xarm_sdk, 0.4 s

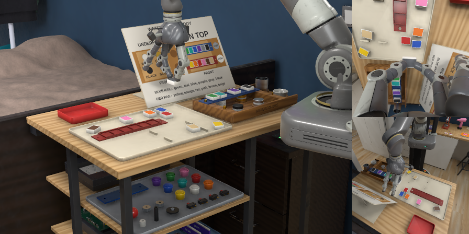R 659 -78 144, 0 0 -100, 96 -27 0, 16, tips 0 -21 176, 30 113 166, 0 19 178, -30 116 164. Camera -444 1458 639, 55 -77 -33, -82 -58 -1
arm.set_servo_cartesian([659.1, -78.4, 143.6, 179.9, -0.1, 74.3])
arm.set_gripper_position(89)
arm.move_thumb(0.0, -20.8, 176.4)
arm.move_index(30.3, 113.1, 166.1)
arm.move_middle(0.0, 18.6, 178.5)
arm.move_ring(-30.3, 116.1, 163.7)

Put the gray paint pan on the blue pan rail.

arm.set_servo_cartesian([609.7, -169.1, 132.9, 180.1, 0.1, 74.3])
arm.set_gripper_position(7)
arm.move_thumb(0.0, -17.9, 176.0)
arm.move_index(30.3, 113.2, 166.0)
arm.move_middle(0.0, 14.3, 176.9)
arm.move_ring(-30.3, 112.7, 166.1)
